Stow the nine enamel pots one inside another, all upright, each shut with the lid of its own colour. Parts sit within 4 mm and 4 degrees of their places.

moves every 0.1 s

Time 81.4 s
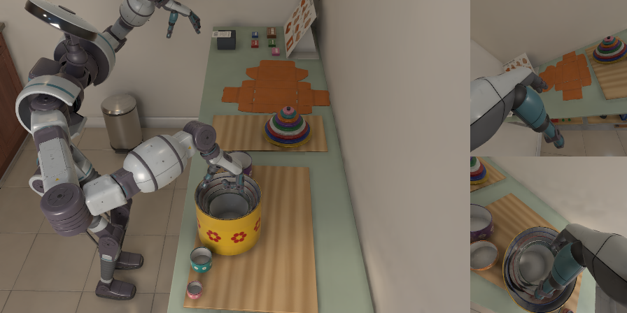C541 R485782537479598496598521498079t521491653i522626654m508555602e381733469 L434748766500600500406500467119t521514652i530370654m506370654e337773798

Rt500493498m501499486
Rt500497499m500500495
hold
R500495501t500507501i500497501
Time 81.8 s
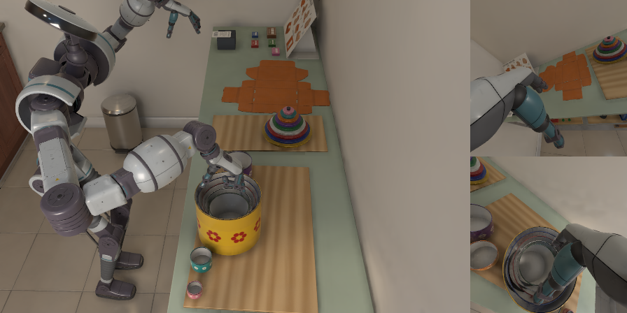C541 R485782537479598496598521498085t521486652i521629653m508555594e381733469 L434748766500600500406500467119t521514652i530370654m506370654e337773798

R501487505t500511502i500494502
R502482512500500499500t500513501i500491502
R504483522t500512500i500489501
R506489534501501498500t500510500i500489500e521494509
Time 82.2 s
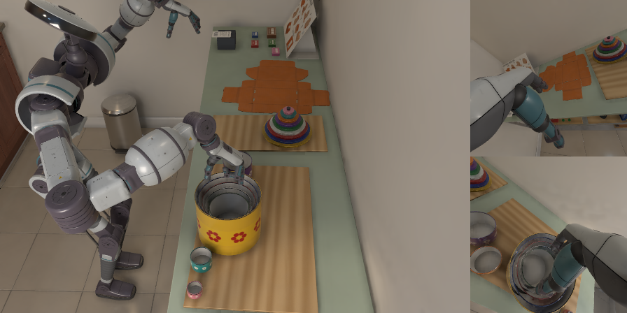C541 R486775544480598496598520498063t522502653i521617655m508555593e384732470 L434748766500600500406500467119t521514652i530370654m506370654e337773798

R508497544501502497500t500510500i500490500
R508504551501502497500t500510500i500491500
R509509555501501497500t500511500i500490500
R509513555500501496500t500511500i500490500e537504522
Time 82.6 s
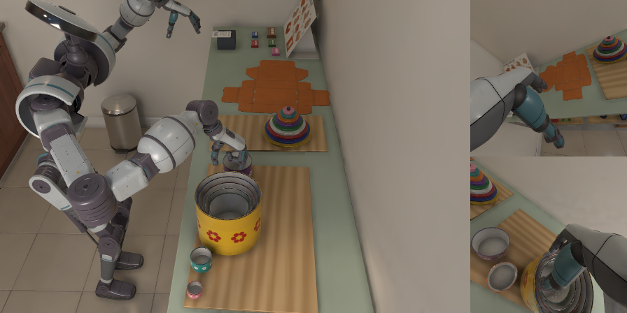C541 R490777565484599498599516496045t521515653i521605655m508555593e397732477 L434748766500600500406500467119t521514652i530370654m506370654e337773798

R508515555500502496500t500510500i500490500e537504524
R508516554501502496500t500509500i500490500e536506526
R508518554501501496500t500508500i501489500e536509528
R508520550501501496500t500509500i501489500e533510528
